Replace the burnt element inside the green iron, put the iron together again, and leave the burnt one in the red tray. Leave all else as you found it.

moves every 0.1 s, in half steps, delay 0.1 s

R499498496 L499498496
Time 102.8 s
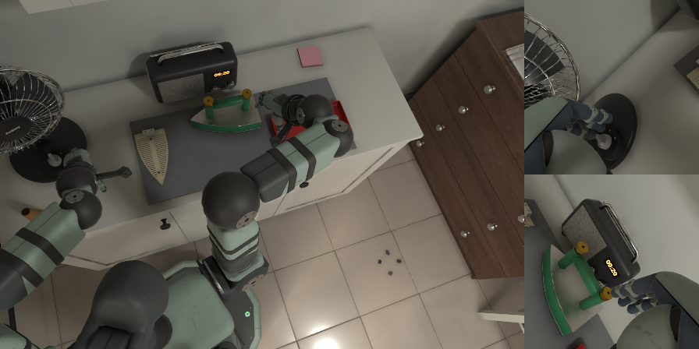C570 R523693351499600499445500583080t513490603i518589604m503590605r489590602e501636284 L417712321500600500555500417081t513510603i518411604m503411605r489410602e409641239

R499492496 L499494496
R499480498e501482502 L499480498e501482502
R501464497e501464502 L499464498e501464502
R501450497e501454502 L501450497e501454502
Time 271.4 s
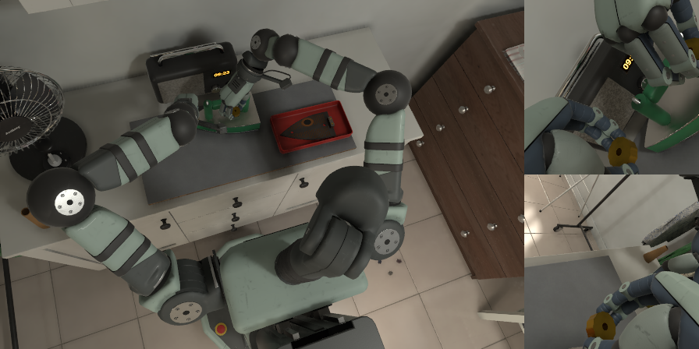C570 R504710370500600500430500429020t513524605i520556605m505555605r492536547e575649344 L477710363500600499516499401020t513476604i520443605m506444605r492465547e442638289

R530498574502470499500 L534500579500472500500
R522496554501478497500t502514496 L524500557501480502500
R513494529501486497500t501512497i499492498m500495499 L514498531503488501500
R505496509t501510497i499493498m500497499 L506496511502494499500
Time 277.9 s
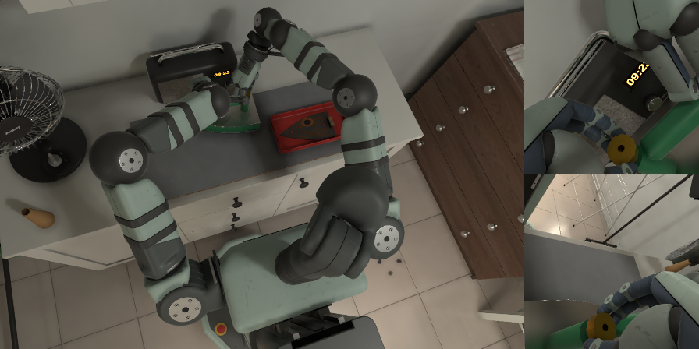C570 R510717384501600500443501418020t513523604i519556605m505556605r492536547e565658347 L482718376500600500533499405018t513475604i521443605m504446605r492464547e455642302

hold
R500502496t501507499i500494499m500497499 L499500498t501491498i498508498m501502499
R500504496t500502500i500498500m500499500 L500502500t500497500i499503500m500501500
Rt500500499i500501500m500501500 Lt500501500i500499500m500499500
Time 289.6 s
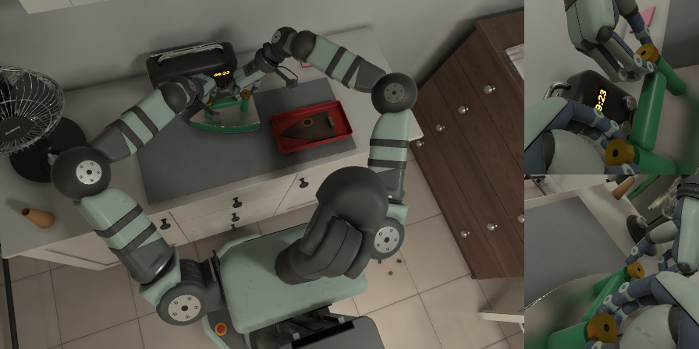C570 R510718383501600501400501491020t511522604i520555605m505555604r492534551e590657348 L482719377500600499446499416020t513477604i520444605m505444605r492466551e437651297

R500500496501606502500r500500498 L502498499502612499500r500500498
R500500496503606501500r500500498 L502498499502612499500r500499498
R500500496503606501500 L502498499500612500500
R499500496501608502500t505513497i498492498m500495498r500501498 L502498499500610500500
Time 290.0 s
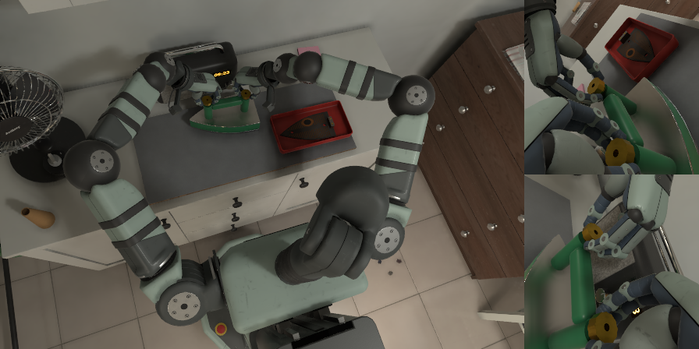C570 R510718383501600501423500563020t511523604i521556605m505556605r492534549e592653346 L482719377500600500402500481020t513477604i520444605m504444605r492466548e444655306

R499500496500608500500e408472490 L502498499500612500500r500499499
R499498496502600499500 L501498497500604500500
R497498497502564499500 L503498497500566500500
R499498496502526499500i499491498r500501499 L503498497500526500500
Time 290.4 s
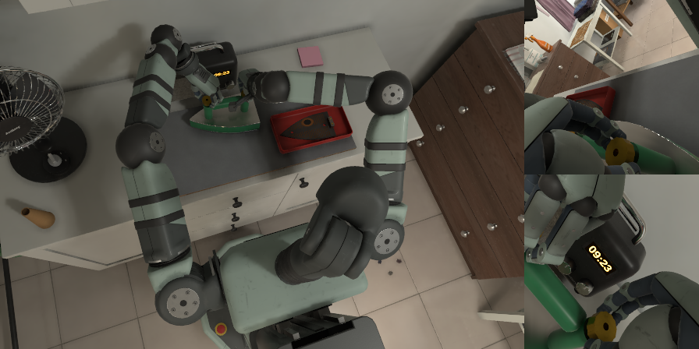C570 R510718383500600500477500597020t512523604i520556605m505555604r492535548e575648343 L482719377501600500412501547020t514476604i520444605m504444605r492465548e460664317

hold
Rt504511497i499492498m500496499 Lt498491498i500505499m501504499r500499499
Rt503508498i499493498m500497499 Lt498490497m501504498
Lt498488497i499506499m501505498
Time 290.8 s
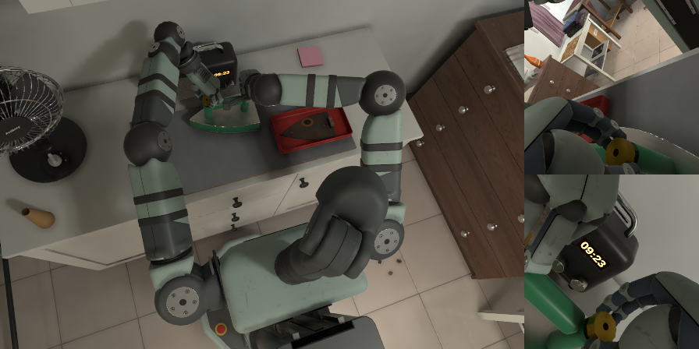C570 R510718383500600501480499598020t513523604i521556606m505556605r492536547e574648343 L483719377501600500413501549020t513477604i520444605m505444605r492464547e461665318

R499500498500496500500t502504499i499496499m500498499 L503498497501498502500t499494498i499503499m500503499
R499500498500492500500t500501500i500501500m500499500 L502498495501492502500t501500500i499500500m499500500r500501501
R499500496500468500500t500501500m500501500 L501498497500466500500i500499500
R499500496497430499500t501500500i500501500 L501498497500426500500t501500500m499499500
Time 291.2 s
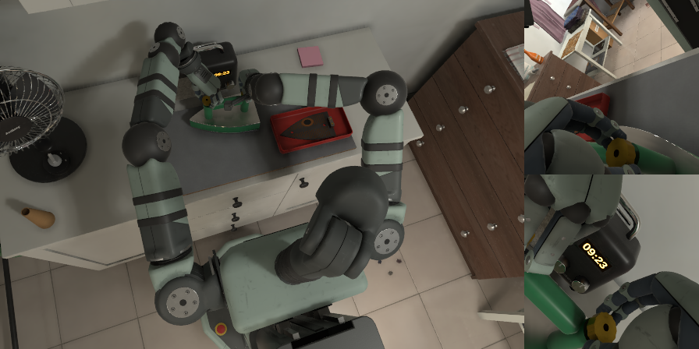C570 R510718383500600501469499595023t512521604i521557606m505556605r492536547e578648344 L483719377500600500408500540023t513479605i520443606m505444605r492464547e458662316

R501500497497404499500t500499500i500501500m500501500e591536519 L500498496500400500500i500499500m500498500
R502500499498396501500i500502500m500501500 L500498496500392500500t500501500i500499500
R502500499500394500500t499496500i500504500m500504500 L501498497500390500500t500503500i500496500m500496500e423486444
R499500498500392500500t500497500 L501496497500390500500t500504500
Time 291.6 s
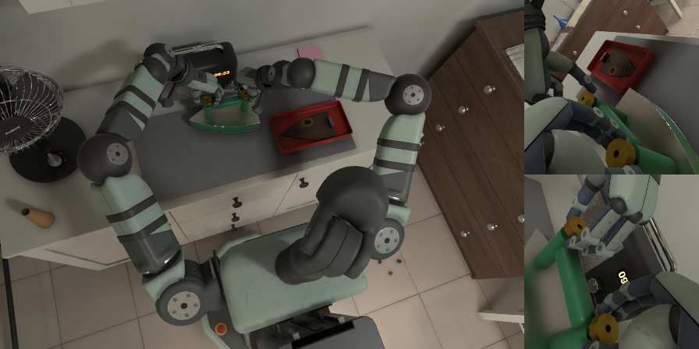C570 R510718383501600500414501551026t512520604i521559606m505558605r492536547e593655346 L483719377500600499406500465027t513481605i520441606m505441605r492465548e441654303

R499500498500392500500i500503500m500502500r500499502 L499498496500390500500
R499498498500392500500r500499504 L499498498500390500500t500501500r500501503
R501498497500392500500r500499504 L500500500500390500500m501500500r500501505
R501498497498394501500i499500500r500499505 L500500500500390500500r500501505e542474514
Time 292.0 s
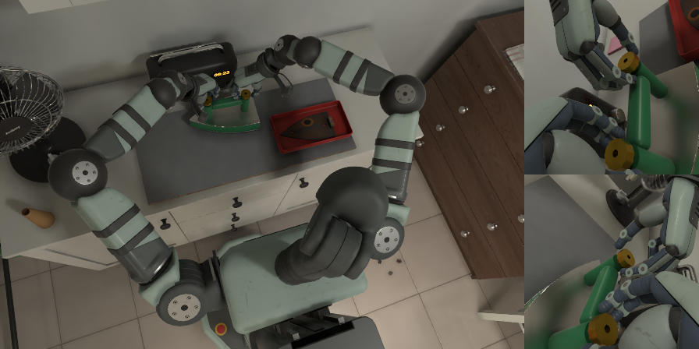C570 R509718383501600501403501474031t513518604i521562606m505561605r492535550e586657348 L483719377500600499461499408031t513483605i520439606m505439605r492466550e438650297

R501498497498394501500r500499504 L500500500500390500500r500501505
R499498498500394500500m500501500r500499504 L502498499500390500500t499500500
R500496496499418498500i500499500 L501498497501414502500r500500502
R502494495499458498500 L501498497501456502500
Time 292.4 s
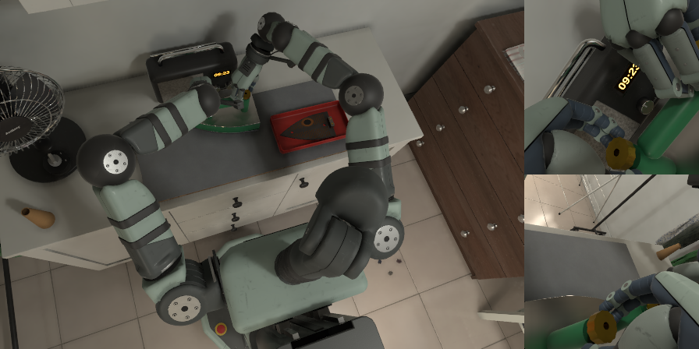C570 R509719384500600501444501417031t513518604i520562606m505561605r492533555e563659347 L482719377500600500533500406031t513483605i520439606m505439605r492467555e453645304

R502496495
L501498497500498500500
hold
hold
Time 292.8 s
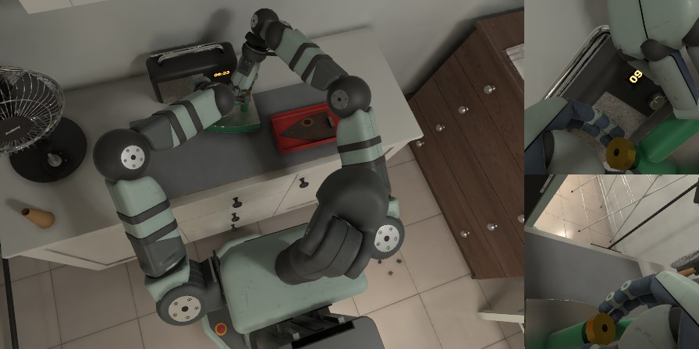C570 R509718383500600500448501414031t513518604i520561606m505561605r492533555e562659347 L482719377500600500539500408031t512483605i520439606m505439605r492466555e456644304

Rt500503500i500496500m500497500 Lt500496500i500504500m500504500
R501500497t500505500i500494500m500495500 L499500498500502500500t500494500i500506500m500505500
Ri500494500 Li500506500m500505500
R501500497500502500500t500504500i500495500m500495500 L499500498500502500500t500495500i500505500m500505500
R501498497500506500500t500501500i500498499m501500500 L501498497500504500500t500496499i499502499m500502499
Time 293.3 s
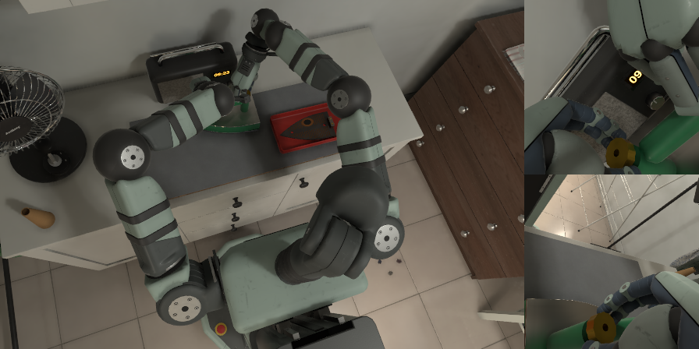C570 R509718383500600500448500415023t513521605i520556606m505557605r492533555e562659347 L482719377500600500538500407023t513479605i520443606m506443606r492466555e455644304

R501498497500514500500t500506498i499495498m500499499r500500499 L501498497500514500500t501491497i499505498m500504498r500500498
R501500497501550502500t501511497i499493498m500497498r500500498 L501500497500550500500t501486495i499507497m499506497e444514483
R500502496503588501500t502514496i499491498m499495498r500500497 L501498497502588499500t501486496r500500497
R502500495502606499500t502511497i499493498 L501496497502606499500i499508498
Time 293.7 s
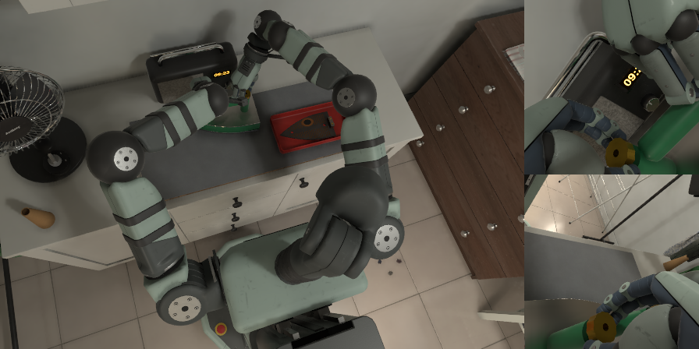C570 R509719384500600500428500431020t512523604i520556605m505555604r492533554e574657348 L482719377500600499513499401021t513477604i520444605m505445605r492466553e445647300

R502500495500610500500t503509498m500498499r500500498e612514507 L501496497502610499500r500500498
R501500497501610502500t504510498m500497500r500500498 L499496498502612499500r500500498
R501500497503610501500t504512497i499493498m500497499r500500498 L501496497502612499500
R500500496502612499500t504513497m500496499r500500498 L501498497502612499500r500500498
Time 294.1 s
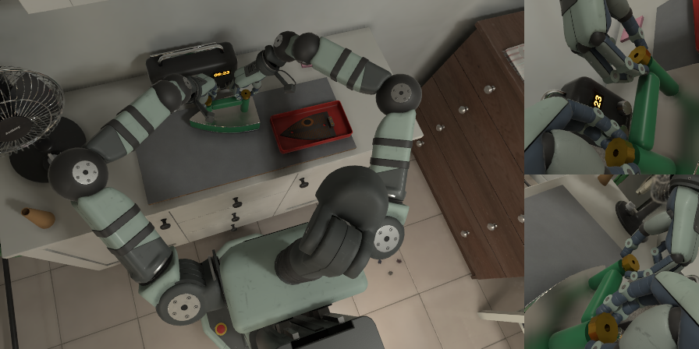C570 R510718383501600500400501504020t511523604i520555605m505555604r492534551e594658348 L482719377500600499438500422020t513477604i520444605m504445605r492466551e436652298

R500500496501612502500i498492498r500500498 L501498497502612499500
R500500496501610502500m500495498r500500498e460478496 L501498497500612500500t499487496r500500498
R500500496502610499500t504512497i498491498r500501498 L501498497500610500500
R499500498502610499500 L501500497502610499500
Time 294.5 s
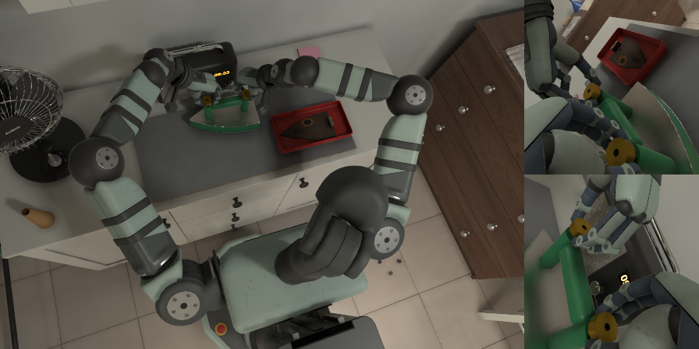C570 R510718383500600500434500575019t512524604i520556606m505555604r492534549e587653346 L482719377500600499400500491020t514477604i520444605m504445605r492466549e448657309

R499498496503604501500e381464474 L500500496502604499500m501505498r500499499
R499498498503568501500 L500498496501566502500
R499498498r500501499 L502498495499526503500
hold
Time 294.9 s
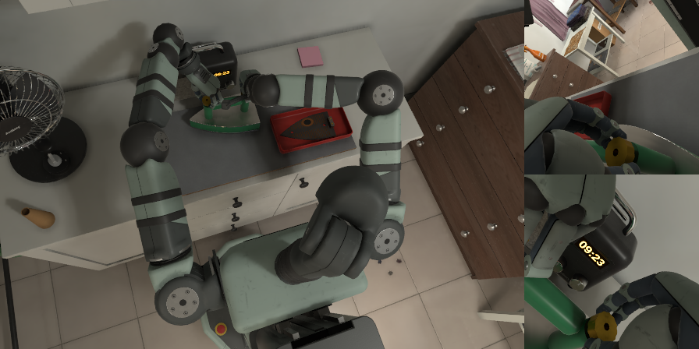C570 R510719383500600501488499599020t513523604i520556606m505555604r492535548e572648342 L482719377500600500413500549020t513477604i520444605m505444605r492465548e461664318

Rt502508498i499493498m501498499 Lr500499499
Rr499501500
hold
hold
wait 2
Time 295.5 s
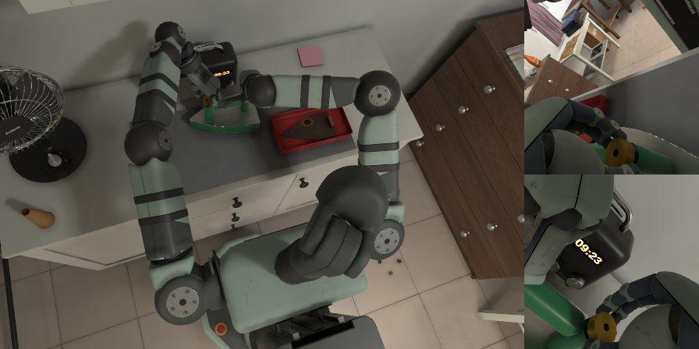C570 R510719383500600501488499599020t513522604i520556606m505555604r491536547e572648342 L483719377500600500413500549020t513477604i520444605m505445605r492464547e461664318

R501498497500494500500t501504499i499496499m500499500 L500498496500494500500t499493498i499504499m500503499
R501498497500482500500t500501500i500500501m500499500 L500496496500482500500t500499500i500500501m500501500
R501500497499448498500t500499500i500501500m500501500 L502496495500448500500t500501500i500499500m500499500
R499500496499412498500 L502498495500412500500
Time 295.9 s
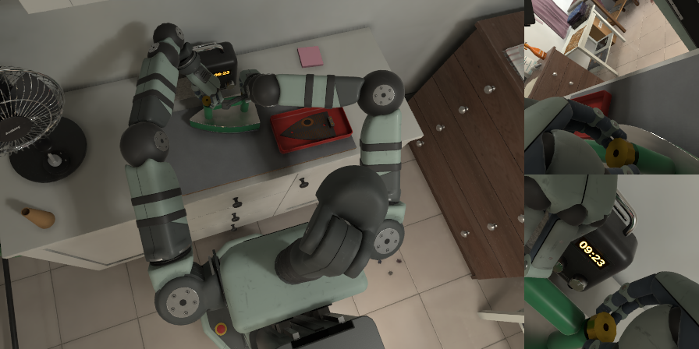C570 R510719383501600500471500596022t513521604i520557606m505556605r491536547e577648343 L483719377500600499406500533023t512479604i520444606m505444605r492464547e457660315

R500500496497394499500t500499500i500501499m500502500 L500496496500394500500t501500500i500499500m500499500
R501500497498390501500i500502500 L501496497500392500500t501500500i500498500m500499500e414486443
R500500500498388501500t500497500i500504500m500503500 L499498498500392500500t501502500i500496500m500497500
R500500500500388500500i500503500m500503500 L499498498501392502500t501502500
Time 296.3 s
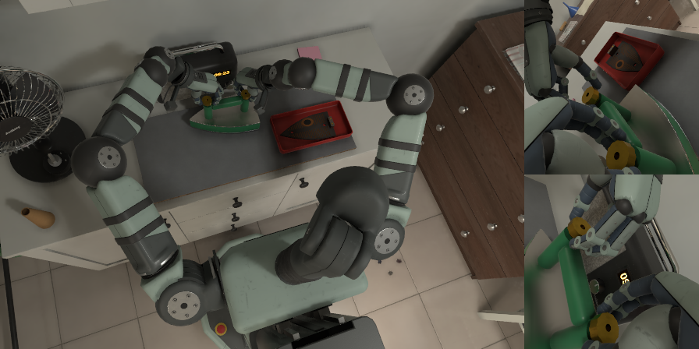C570 R510719383501600500412501547026t513520604i520559606m505558605r491536547e593654346 L483719377500600499410500457026t513480604i520442606m505442605r492464547e439655302

R499498498500388500500i500503500r500499501 L499498498501392502500i500498500
R501498497500388500500m500501500r500499504 L499498498502392499500t500501500i500499500m500499500r500501503
R501498497500390500500r501498505 L500498500502392499500m500499500r500502505
R499500498498390501500r501498505 L500500500500392500500r500502505
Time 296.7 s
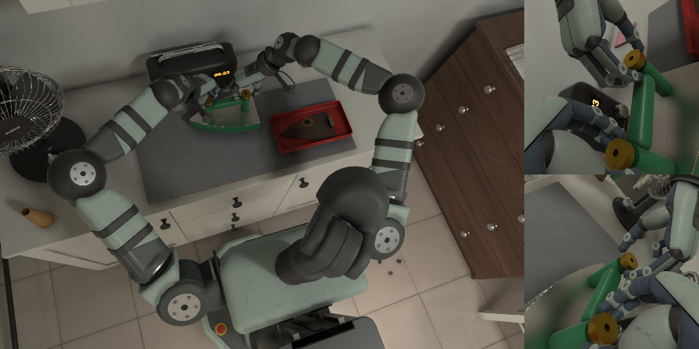C570 R510719383501600501405501468030t513518604i520562606m505561605r491535550e584656348 L482719376500600499468499405030t513482604i520439605m505440605r492465549e437650298

R499498496498390501500r500499504 L502500499500390500500r500501505
R500496496500396500500r500500503 L502500499500398500500r500500504e591482543
R502496495499434498500i500499499 L502496499500436500500
R502496495499476498500 L501498497500474500500
